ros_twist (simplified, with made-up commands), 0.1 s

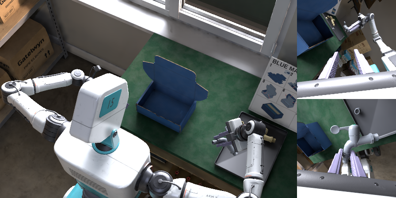R 415 -323 899, -1 49 -87, -63 -68 -37, 25. L 361 126 920, 2 -98 -18, -39 -17 90, 50. Base. Camera -399 -509 2549, 44 29 -85, 50 -86 -3

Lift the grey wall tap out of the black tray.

right_twist: {linear: {x: -0.004, y: 0.076, z: 0.024}, angular: {x: 0.19, y: 0.02, z: -0.21}}
right_gripper: {position: 0.000}
left_twist: {linear: {x: -0.045, y: -0.013, z: -0.050}, angular: {x: -0.46, y: -0.10, z: -0.07}}
left_gripper: {position: 0.050}
cmd_vel: {linear: {x: 0.000, y: 0.000}, angular: {z: 0.00}}
